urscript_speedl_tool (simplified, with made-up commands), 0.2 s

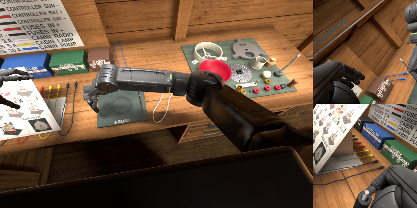R -270 492 285, -24 92 -32, -75 3 66, 8, tips 13 24 104, 13 51 105, 6 37 56, -9 35 50, -18 34 45. L -410 343 242, 16 91 39, -33 42 -84, 81, tips 13 10 103, 18 -89 104, 3 -90 105, -11 -90 102, -24 -88 86. Base. Camera 1444, 0 87 50, 100 0 0

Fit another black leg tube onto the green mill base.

right: speedl(in_tool([-0.042, 0.002, 0.097, 0.00, 0.00, 0.00]), a=5)
right: rq_move(255)
right: set_thumb([0.000, 0.000, 0.000])
right: set_index([0.000, 0.000, 0.000])
right: set_middle([0.000, 0.000, 0.000])
right: set_ring([0.000, 0.000, 0.000])
right: set_little([0.000, 0.000, 0.000])
left: speedl(in_tool([0.000, 0.000, 0.000, 0.00, 0.00, 0.00]), a=5)
left: rq_move(0)
left: set_thumb([0.000, 0.000, 0.000])
left: set_index([0.000, 0.000, 0.000])
left: set_middle([0.000, 0.000, 0.000])
left: set_ring([0.000, 0.000, 0.000])
left: set_little([0.000, 0.000, 0.000])
set_base([0.000, 0.000, 0.00])
